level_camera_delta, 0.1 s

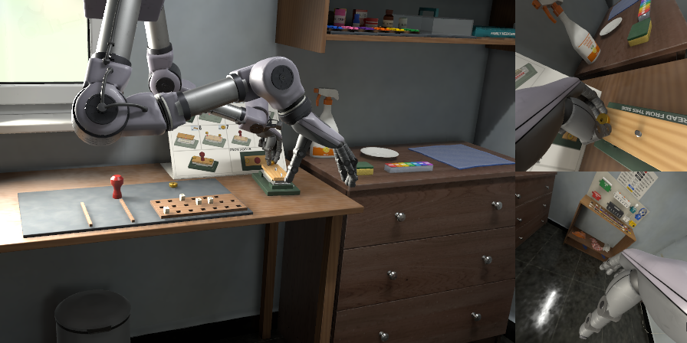R 140 341 1108, 0 100 0, 99 0 15, 96, tips 15 -12 123, 26 105 124, 5 106 125, -16 106 122, -40 102 103. L 78 542 1923, -1 100 -1, -48 -1 -88, 17, tips 16 -31 124, 22 -63 125, 5 -63 125, -11 -40 61, -27 -38 55. Base. Camera 1413, 2 29 96, 100 -6 0

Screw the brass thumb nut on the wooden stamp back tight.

R500500500500500500500t500500500 L499500502500550499485t501479493i499510497m500511496r500499497l500500498 B500500500
